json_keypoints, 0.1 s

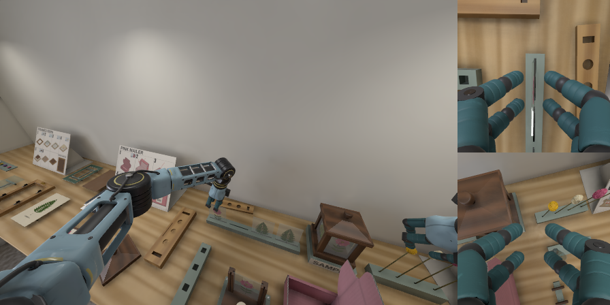R 506 -341 1140, 45 -11 -88, -24 -97 0, 23, tips 19 -19 131, 19 20 131, -19 20 131, -19 -20 131. L 572 265 957, 0 23 -97, 100 1 0, 22, tips 19 19 131, 19 -19 131, -19 -19 131, -19 19 131. Base. Head 21 30. Camera 139 31 1521, 81 31 -51, 35 -94 0
{"right": {"points": [451.6, -327.7, 1246.3, 511.3, -320.0, 1140.3, 501.1, -362.2, 1140.3], "thumb": [19.0, -19.5, 131.0], "index": [18.6, 20.2, 130.9], "middle": [-18.6, 20.0, 130.8], "ring": [-18.6, -19.7, 130.9]}, "left": {"points": [573.0, 237.7, 1074.2, 593.2, 265.0, 957.3, 551.7, 264.5, 957.3], "thumb": [18.6, 18.9, 131.3], "index": [18.6, -18.8, 131.0], "middle": [-18.6, -18.9, 130.9], "ring": [-18.6, 19.1, 131.1]}, "base": [0.0, 0.0, 0.000], "head": [0.362, 0.528]}

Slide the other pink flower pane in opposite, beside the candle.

{"right": {"points": [451.6, -327.8, 1246.3, 511.3, -320.0, 1140.2, 501.0, -362.4, 1140.2], "thumb": [19.0, -19.7, 131.1], "index": [18.6, 19.7, 131.0], "middle": [-18.6, 20.3, 130.9], "ring": [-18.6, -20.0, 131.0]}, "left": {"points": [572.1, 237.5, 1064.1, 593.0, 264.8, 947.2, 551.4, 264.4, 947.1], "index": [18.6, -18.9, 130.9], "middle": [-18.6, -19.0, 131.1], "ring": [-18.6, 18.5, 131.4]}, "base": [-0.1, -0.1, 0.000]}
